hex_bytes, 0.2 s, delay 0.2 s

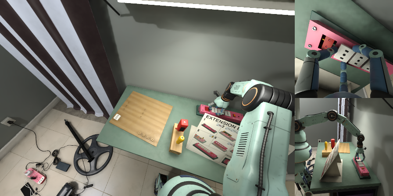R 547 733 440, 2 100 0, 95 -2 -30, 47, tips 0 -26 146, 29 17 146, -30 16 146. Base. Camera 803, 0 79 61, 100 0 0

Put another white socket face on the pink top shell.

800800800800800800A2D8007C980D85282680F7A382880E800800800
